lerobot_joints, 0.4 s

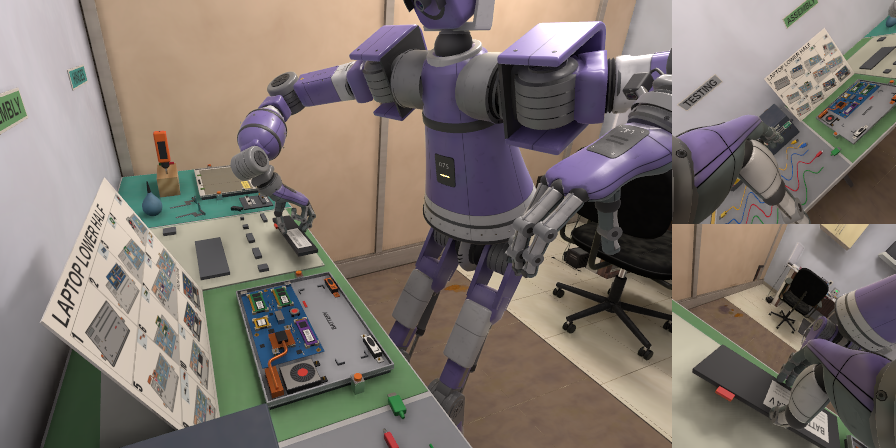R joints 80 73 -91 112 100 -88 -130, 253 -315 57, 1 0 -100, -97 25 -1, 37, tips 14 20 124, 24 71 125, 7 73 125, -10 43 57. L joints 86 116 -58 127 112 -55 -14, 324 381 317, 0 0 -100, -90 44 0, 96, tips 15 12 123, 21 -106 124, 4 -106 125, -13 -107 122. Torso joints 477. Base. Camera 750 538 528, -54 -72 -43, -80 60 -1
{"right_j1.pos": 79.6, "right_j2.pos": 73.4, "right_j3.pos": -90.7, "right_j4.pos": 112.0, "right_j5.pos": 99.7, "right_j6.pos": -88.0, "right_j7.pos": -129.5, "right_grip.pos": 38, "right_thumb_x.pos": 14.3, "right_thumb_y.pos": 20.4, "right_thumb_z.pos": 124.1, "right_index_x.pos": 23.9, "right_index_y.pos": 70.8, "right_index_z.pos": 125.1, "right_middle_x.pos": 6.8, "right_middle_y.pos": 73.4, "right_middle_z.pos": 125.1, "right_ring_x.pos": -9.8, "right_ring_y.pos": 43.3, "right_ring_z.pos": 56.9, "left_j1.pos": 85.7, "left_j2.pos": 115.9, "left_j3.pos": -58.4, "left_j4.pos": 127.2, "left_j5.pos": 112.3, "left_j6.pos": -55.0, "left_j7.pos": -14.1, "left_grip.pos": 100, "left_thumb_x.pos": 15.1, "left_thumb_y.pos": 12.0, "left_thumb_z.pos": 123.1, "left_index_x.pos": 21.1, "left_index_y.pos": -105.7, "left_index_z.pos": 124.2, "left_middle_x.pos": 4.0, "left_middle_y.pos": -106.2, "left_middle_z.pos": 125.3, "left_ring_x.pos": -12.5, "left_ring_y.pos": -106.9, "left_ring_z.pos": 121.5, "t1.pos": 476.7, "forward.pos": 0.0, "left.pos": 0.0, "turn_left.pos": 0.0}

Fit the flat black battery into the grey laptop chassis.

{"right_j1.pos": 83.0, "right_j2.pos": 60.1, "right_j3.pos": -88.7, "right_j4.pos": 112.5, "right_j5.pos": 102.6, "right_j6.pos": -89.2, "right_j7.pos": -114.8, "right_grip.pos": 23, "right_thumb_x.pos": 16.7, "right_thumb_y.pos": 38.2, "right_thumb_z.pos": 120.0, "right_index_x.pos": 23.2, "right_index_y.pos": 64.1, "right_index_z.pos": 123.7, "right_middle_x.pos": 6.2, "right_middle_y.pos": 64.8, "right_middle_z.pos": 122.6, "right_ring_x.pos": -9.8, "right_ring_y.pos": 43.3, "right_ring_z.pos": 55.9, "left_j1.pos": 85.7, "left_j2.pos": 115.9, "left_j3.pos": -58.4, "left_j4.pos": 127.1, "left_j5.pos": 112.4, "left_j6.pos": -55.0, "left_j7.pos": -14.2, "left_grip.pos": 100, "left_thumb_x.pos": 15.1, "left_thumb_y.pos": 12.0, "left_thumb_z.pos": 123.1, "left_index_x.pos": 21.1, "left_index_y.pos": -105.7, "left_index_z.pos": 124.2, "left_middle_x.pos": 4.0, "left_middle_y.pos": -106.2, "left_middle_z.pos": 125.3, "left_ring_x.pos": -12.5, "left_ring_y.pos": -106.9, "left_ring_z.pos": 121.5, "t1.pos": 476.5, "forward.pos": 0.0, "left.pos": 0.0, "turn_left.pos": 0.0}
